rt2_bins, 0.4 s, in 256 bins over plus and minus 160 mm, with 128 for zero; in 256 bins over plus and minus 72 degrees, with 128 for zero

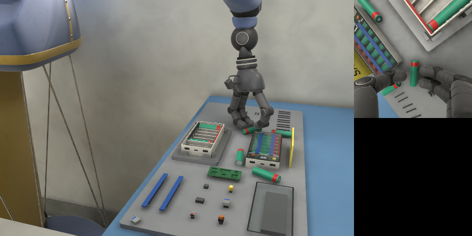R 783 -48 28, 16 -18 -97, -63 74 -24, 26, tips 0 -25 159, 15 24 160, -15 23 160. Base. Camera 739 -1049 433, -17 92 -36, 98 18 0

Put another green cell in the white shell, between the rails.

0 128 128 123 128 128 128 215 128 130 128 128 126 128 128 127 128 128 128 128
